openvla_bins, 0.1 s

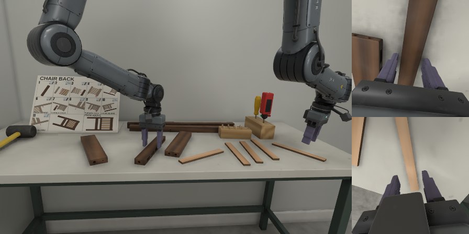R 543 90 843, -12 93 35, 79 -12 60, 50. L -96 109 844, -4 97 25, -97 -10 22, 51. Base. Camera 349, 4 -97 -25

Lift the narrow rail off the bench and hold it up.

128 128 128 128 128 128 134 128 128 128 128 128 128 29 128 128 128
